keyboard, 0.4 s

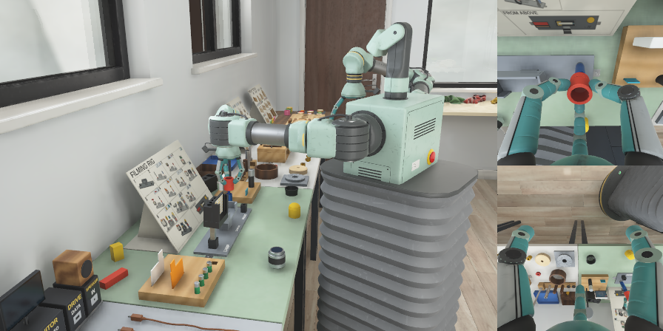R 413 352 1719, -1 100 0, -68 0 -73, 142, tips 0 -82 147, 71 41 147, -71 41 147. L -86 532 1520, -1 100 1, -29 -1 96, 31, tips 0 24 146, 21 -13 146, -19 -12 146. Base. Camera 670, -1 30 95, 100 2 0

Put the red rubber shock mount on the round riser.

L> a1 f3 x15
